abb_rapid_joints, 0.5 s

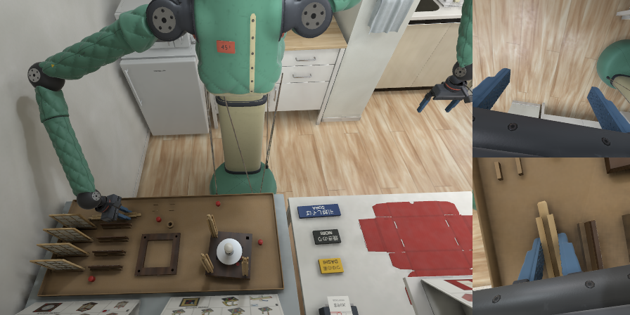R joints 24 73 -66 95 99 -48 91, 524 -527 21, -3 42 -91, 100 7 0, 21. L joints 26 127 -90 114 115 -28 -29, 150 847 316, 0 0 -100, 0 -100 0, 110. Torso joints 944. Base. Camera 983 24 1146, -57 -4 -82, -2 100 -3
T_ROB_R: MoveAbsJ [23.9,73.0,-65.6,94.5,98.6,-47.7,90.6], vmax, fine, tool0;
T_ROB_R: g_MoveTo 21.1;
T_ROB_L: MoveAbsJ [25.7,126.7,-90.5,113.7,115.5,-28.2,-28.7], vmax, fine, tool0;
T_ROB_L: g_MoveTo 110.0;
Set_torso [943.6];
Set_base [0.0,0.0,0.0];

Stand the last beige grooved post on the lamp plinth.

T_ROB_R: MoveAbsJ [22.8,77.2,-65.3,103.1,93.9,-43.0,93.6], vmax, fine, tool0;
T_ROB_R: g_MoveTo 0.1;
T_ROB_L: MoveAbsJ [25.7,126.7,-90.5,113.7,115.5,-28.2,-28.8], vmax, fine, tool0;
